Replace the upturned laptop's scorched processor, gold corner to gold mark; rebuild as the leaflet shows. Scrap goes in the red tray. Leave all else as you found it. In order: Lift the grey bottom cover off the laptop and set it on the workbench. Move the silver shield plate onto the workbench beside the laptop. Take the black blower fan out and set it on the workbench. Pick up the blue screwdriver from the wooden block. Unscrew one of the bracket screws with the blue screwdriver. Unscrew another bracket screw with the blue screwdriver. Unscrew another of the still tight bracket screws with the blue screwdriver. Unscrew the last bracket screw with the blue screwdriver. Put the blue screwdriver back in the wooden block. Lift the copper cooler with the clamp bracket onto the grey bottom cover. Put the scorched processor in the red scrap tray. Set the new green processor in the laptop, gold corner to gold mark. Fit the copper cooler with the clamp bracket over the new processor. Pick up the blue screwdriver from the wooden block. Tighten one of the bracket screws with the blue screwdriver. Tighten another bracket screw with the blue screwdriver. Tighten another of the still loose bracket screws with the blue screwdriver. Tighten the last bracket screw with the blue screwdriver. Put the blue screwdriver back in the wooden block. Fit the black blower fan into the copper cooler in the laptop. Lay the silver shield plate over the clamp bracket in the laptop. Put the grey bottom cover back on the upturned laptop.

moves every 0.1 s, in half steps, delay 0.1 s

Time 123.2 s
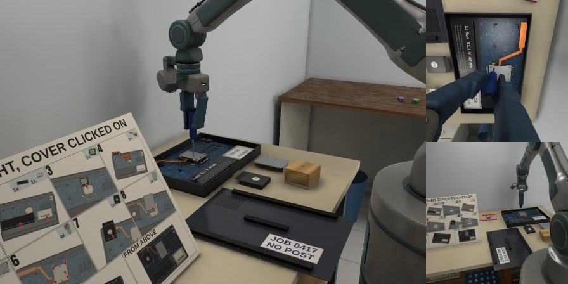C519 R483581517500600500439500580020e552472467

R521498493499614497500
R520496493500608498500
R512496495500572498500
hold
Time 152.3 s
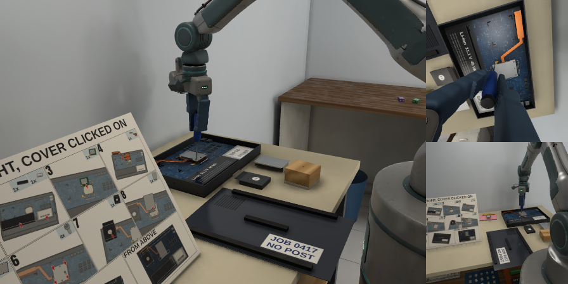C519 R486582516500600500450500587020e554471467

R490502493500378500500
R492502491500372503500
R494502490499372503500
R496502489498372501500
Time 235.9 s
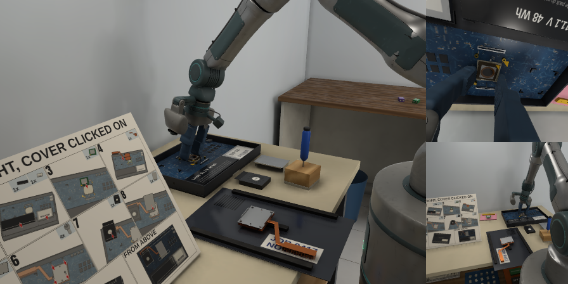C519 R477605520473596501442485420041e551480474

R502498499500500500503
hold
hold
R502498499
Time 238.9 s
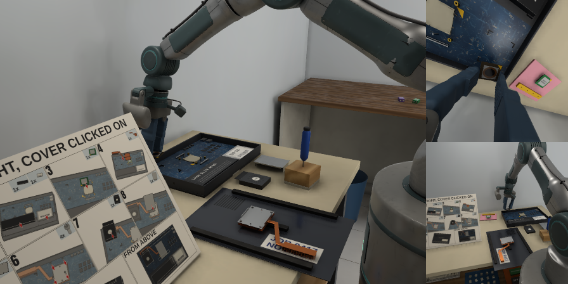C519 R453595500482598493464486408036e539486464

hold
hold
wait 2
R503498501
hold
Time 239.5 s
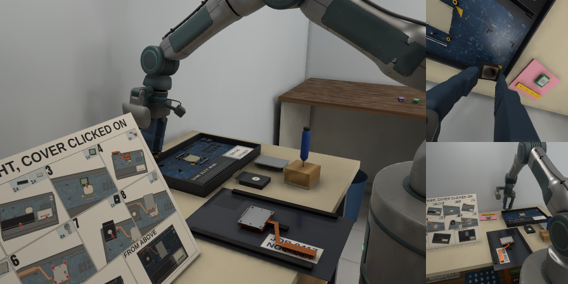C519 R453595500481598492464486408036e539486464

hold
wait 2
B500504500
B499512500
B499522500
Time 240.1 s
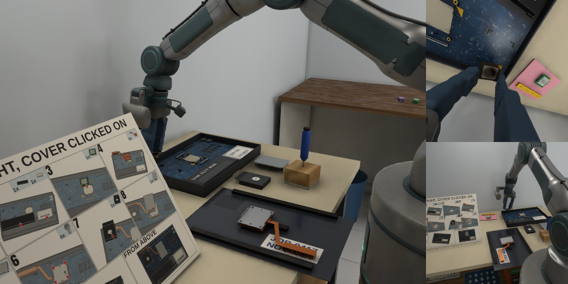C519 R453595500481598492464486408036e539486464

B498531500
R500496496 B498540500
B497548500
B497556500
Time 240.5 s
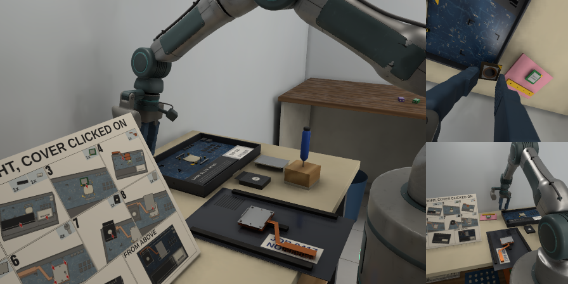C519 R448595490481598492464486408036e533486454

B496562500
B496567501
B496571501
B496574500
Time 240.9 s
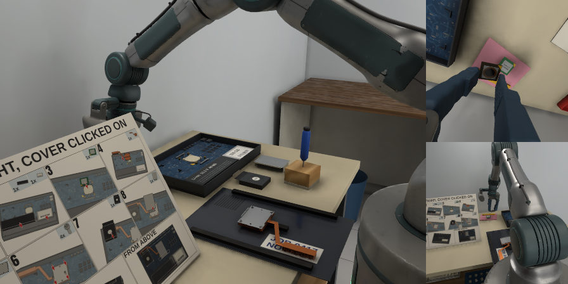C519 R436595469481598492464486408036e522486433

B495576500
B495577500
B495576501
B496574500
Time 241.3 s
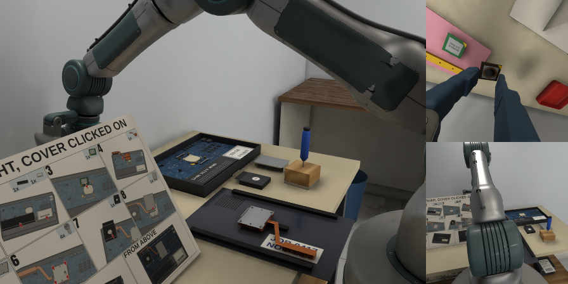C519 R422595442481598492464486408036e507486406

B496571500
B496567500
B496562501
B497556501
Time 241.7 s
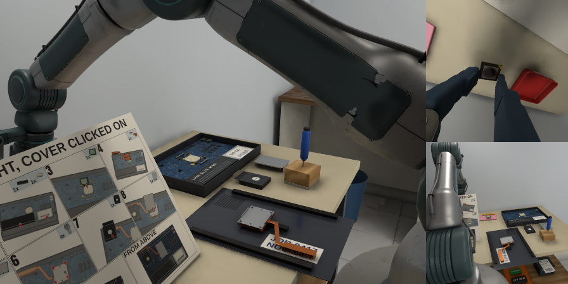C519 R408595417481598492464486408036e493486381

B498548500
B498540500
R503498503498500501500 B498531500
B498522500
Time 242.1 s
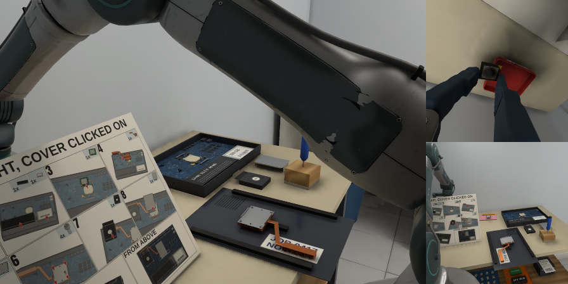C519 R398595399481598492465486408036e483486364

B499513500
hold
hold
hold
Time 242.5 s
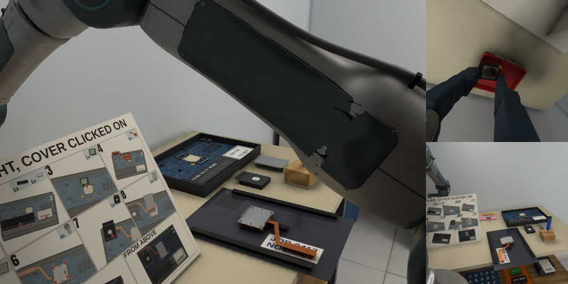C519 R395595394481598492465485408036e480486358

hold
hold
R486508486499494498500
R470520475499490498500
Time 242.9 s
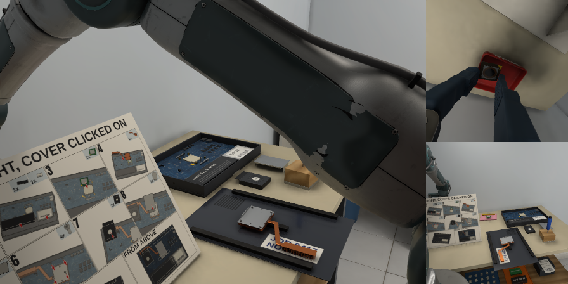C519 R395595394481598492465485408036e480486358

R461528468499488496500
R468522471499488496500
R481512481
hold
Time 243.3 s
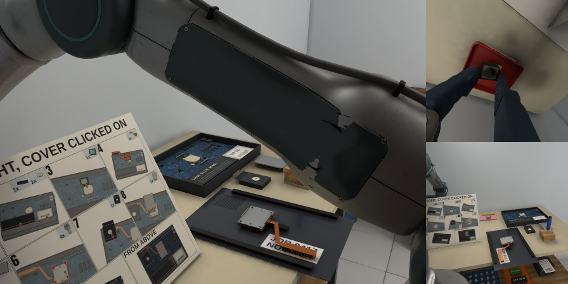C519 R388600389484598489471485405036e475494357

hold
hold
hold
R491496499
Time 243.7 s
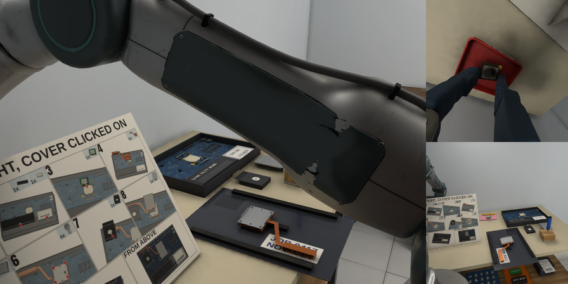C519 R387600388485598489472485405036e474495357

R480496498
R482498497
hold
hold
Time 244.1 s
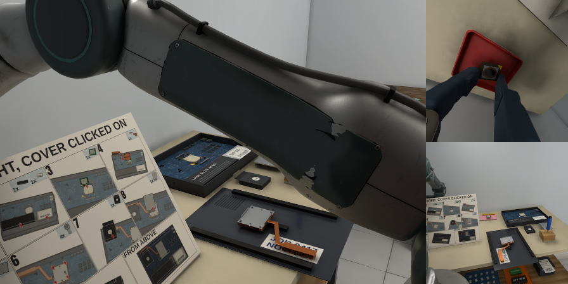C519 R384600388485598489472485405036e473498357

hold
hold
R502510499
R502522499
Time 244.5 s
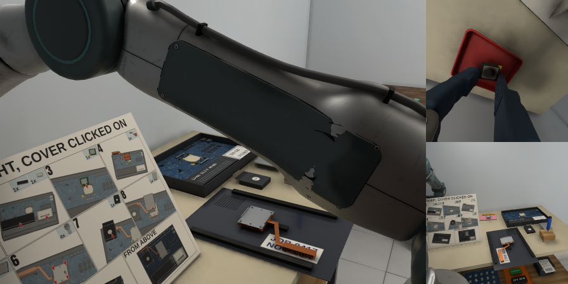C519 R384600388484598489472485405036e473498357

R502532499
R502528499
R504516499
hold
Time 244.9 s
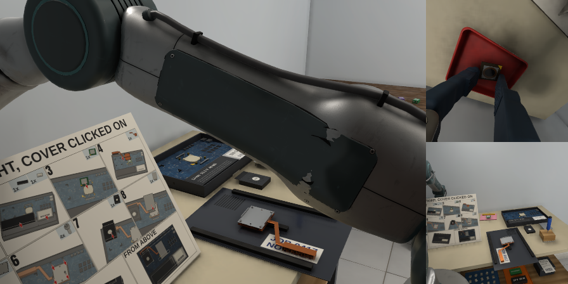C519 R384606388485598489472485405036e471501357

R502496499
hold
hold
R503498501
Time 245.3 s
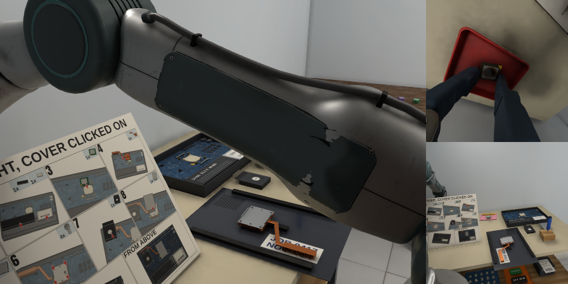C519 R384607388484598489472485405036e471501357

R503502501
R502506499
R502506499
R504506499
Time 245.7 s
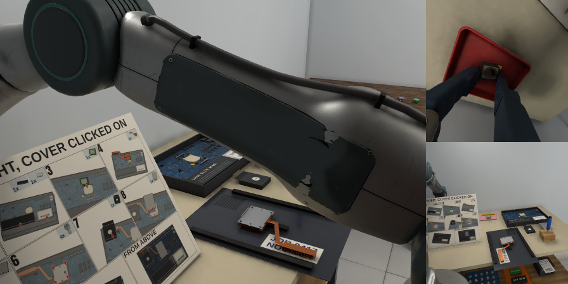C519 R384608388484598489472485405036e471502357

R504496499
hold
R502496499
R502498499
hold
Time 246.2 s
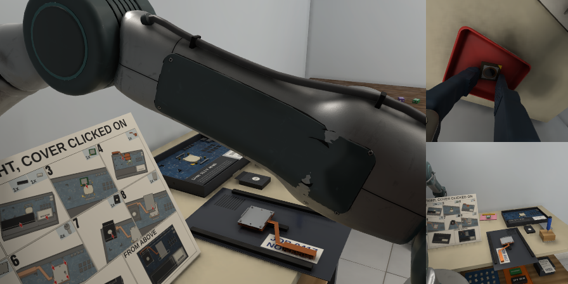C519 R384608388485598489472485405036e471502357

hold
R502496499
R502494499499500503507
hold
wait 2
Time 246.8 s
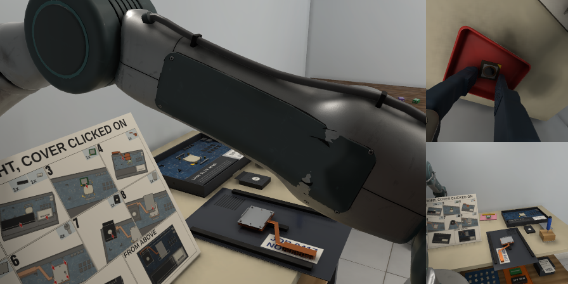C519 R384607388484598489472484405043e471501358

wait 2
R501472497501504502500
R501446496501508502500
R501430496501512504500
R503442497501512502500
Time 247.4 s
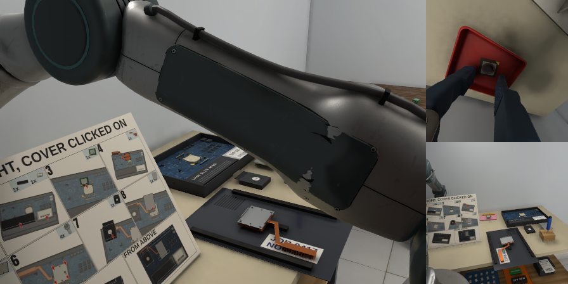C519 R384603388482598489470484406043e473498357

R502464499
hold
hold
hold
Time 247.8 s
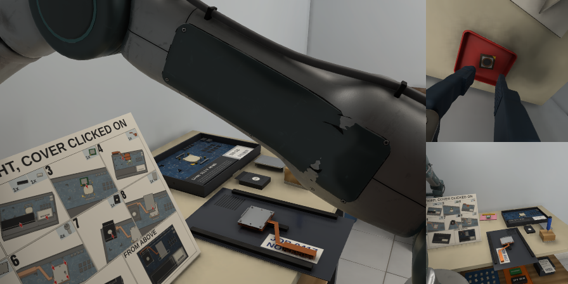C519 R384595387481598491465485408043e475493355

R504496500
B500498500
B500492500
B501483500
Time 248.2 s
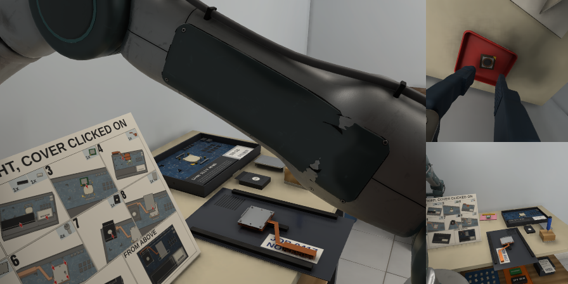C519 R384595388481598491465485407043e475493356

B501473500
B502464500
B502456500
B502448500
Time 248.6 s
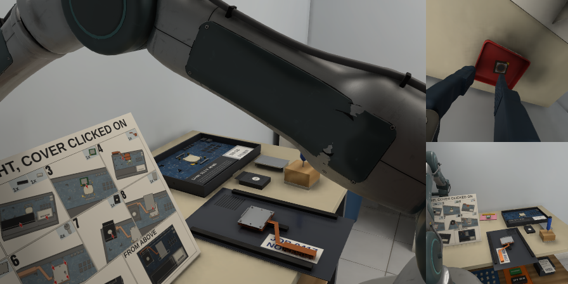C519 R390595398481598491465485407043e480493364

B502441500
B503435500
B503431500
R502498499 B503427500
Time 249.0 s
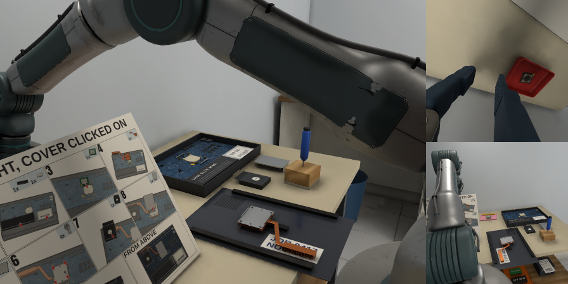C519 R402595418481598491465485407043e491493384

B503424500
B504423500
B504424500
B503426500
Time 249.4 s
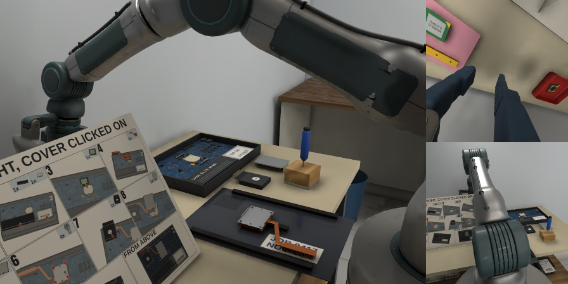C519 R417595445481598491465484407043e505493409

B503428501
B503432501
B503437500
B502444500
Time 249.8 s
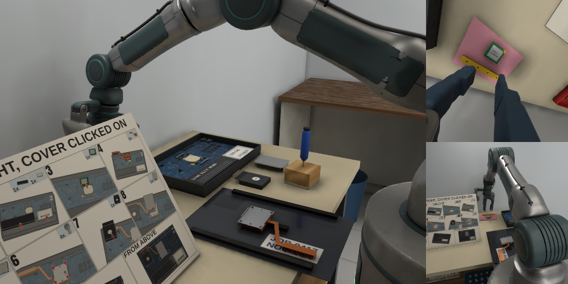C519 R430595469481598491466484407043e520493434

B502451500
B502459500
B501467500
B501476500
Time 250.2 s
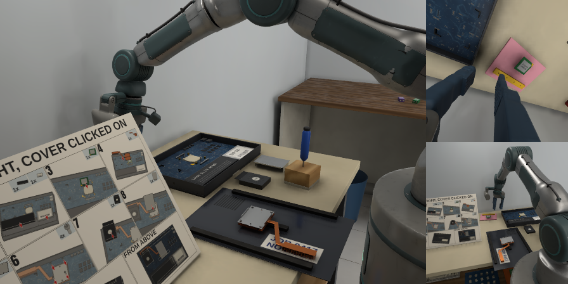C519 R440595485481598490466484407043e530493452

B500486500
hold
hold
hold
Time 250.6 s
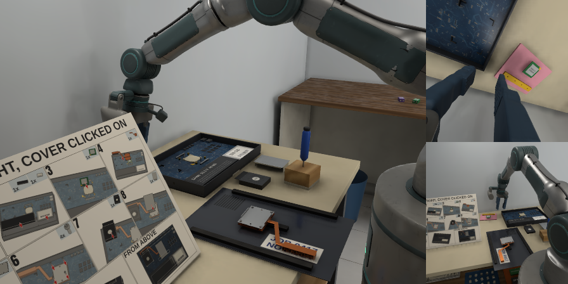C519 R442595490481598490466484407043e533493458

hold
hold
R503500486501508502500
R502502471501516504500
R500504452502524506500
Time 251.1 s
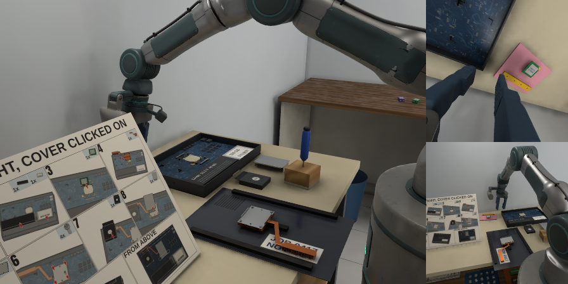C519 R442596489481598491464484408043e533492457

R499506445502528508500
R499508442502532508500
R500506444501530509500
R501504454500526507500
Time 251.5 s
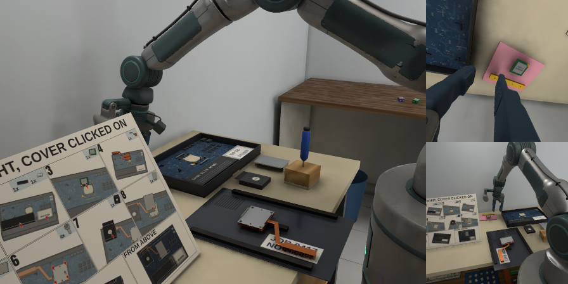C519 R442597479475597496448483416043e534486451

R502502466499518506500
R500500482500510503500
R502498493
hold
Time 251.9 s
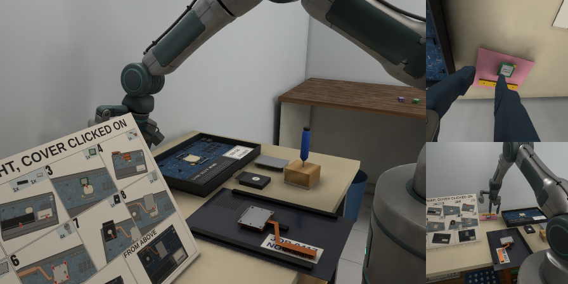C519 R441598471471596500438481424043e535482446

hold
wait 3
R504498502
hold
hold
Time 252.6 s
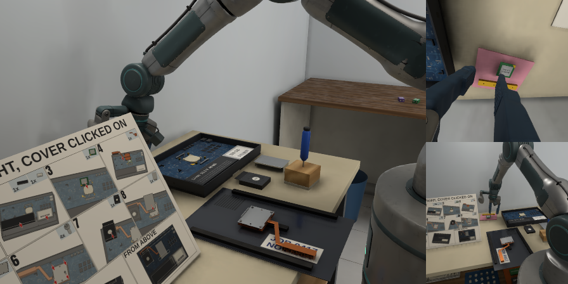C519 R441598471471596500438481424043e535482446

hold
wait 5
R485504484
R469510469500502500500
R463518458
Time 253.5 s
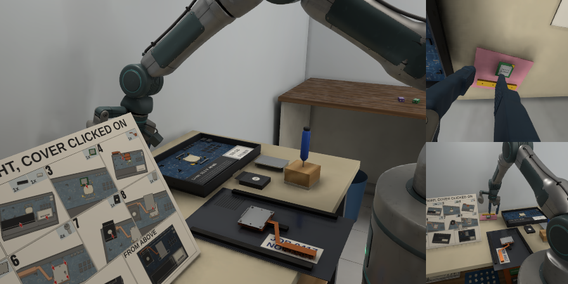C519 R440599469471596500438481424043e534483445

R468516464
R483520478
R492518491
R501514499
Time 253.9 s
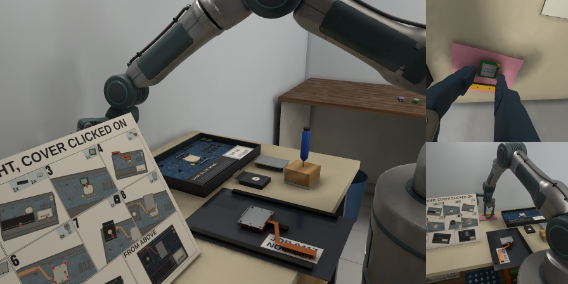C519 R434604463472596500437482425043e530489442

hold
hold
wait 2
R503496503
R504496504500500500492
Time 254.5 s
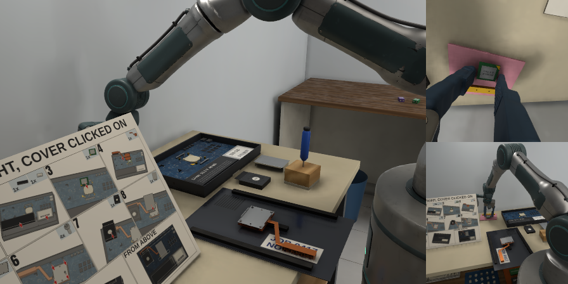C519 R434605463471596500437481425043e529490442

hold
R504498502
hold
hold
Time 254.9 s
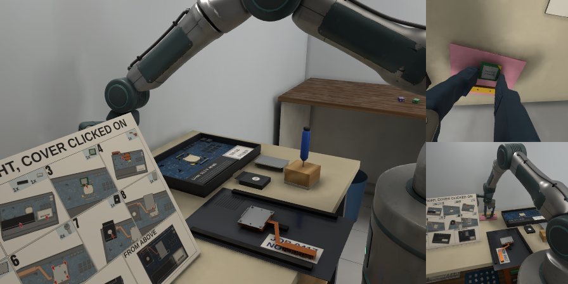C519 R434605464471596500437481425036e529490442

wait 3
R503486500
R504474502
R509458510
R522456524501498501500
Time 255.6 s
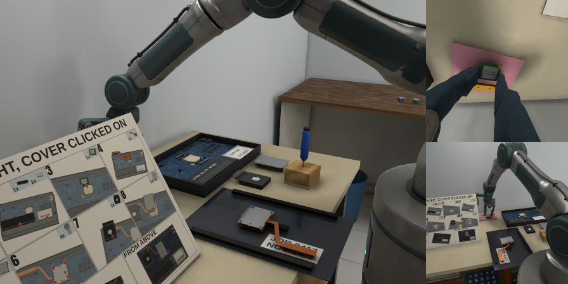C519 R434602464471596500437481425036e530489442

R539468549501496501500
R556484568503494500500
R564496582504494499500
R566498583504494499500
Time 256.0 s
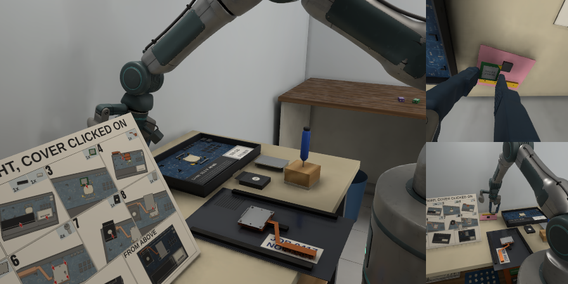C519 R442597474471596501439482422036e535482446

R567498582504494499500
R569496583504494499500
R566496583504494499500
R565496584504494499500
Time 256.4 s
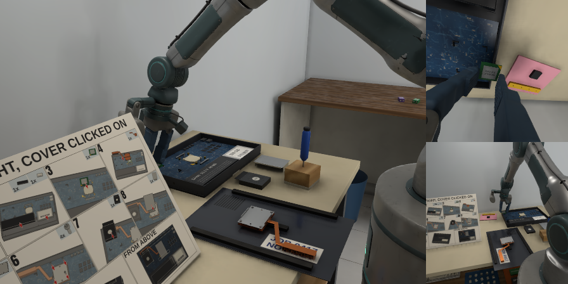C519 R455597491471596502443485419036e541478454

R567498582504494499500
R568498582504494499500
R566498581504494499500
R561498577504494499500
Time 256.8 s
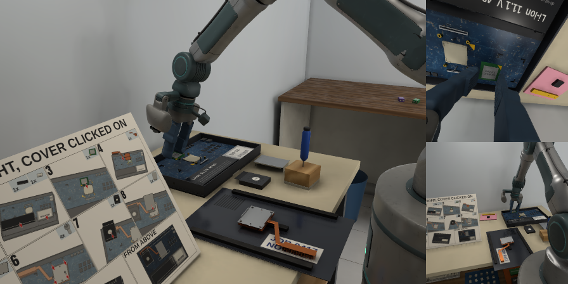C519 R468597508471596504447487417036e548476462

R550502563504494499500
R537508545
R520520523
R509528506
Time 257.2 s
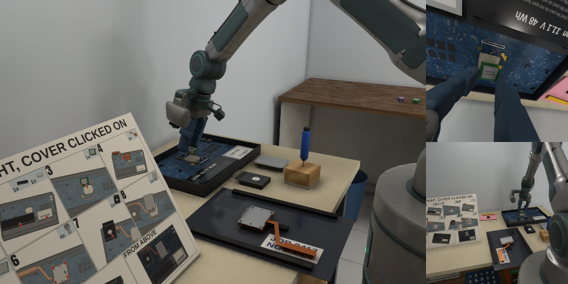C519 R477599520471596504449488415036e553476469

R501520497
hold
hold
hold
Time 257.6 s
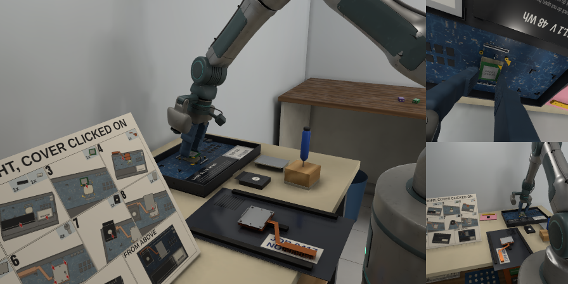C519 R478602520471596505449489415036e552478471

R502498499
hold
hold
R501498497
R500498496
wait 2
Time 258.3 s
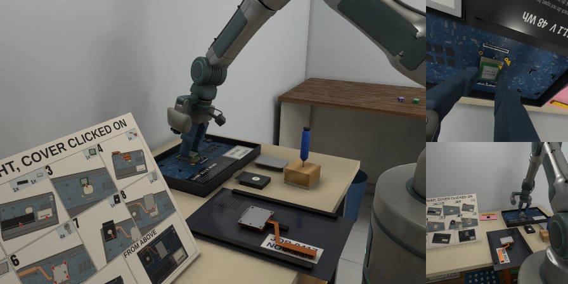C519 R477603520471596505449489415036e552478471

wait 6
R502500499500498500500
R500502500
R500504500500498500500
R502502499
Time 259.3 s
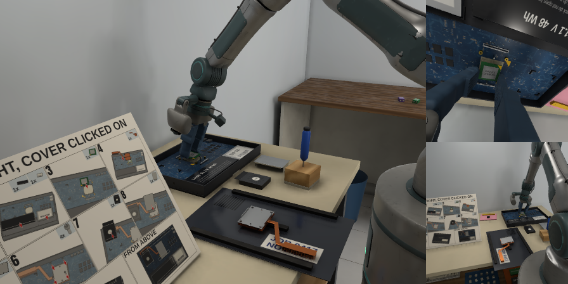C519 R477603520471596504450489414036e552479471

hold
hold
hold
R501500497
R501504497
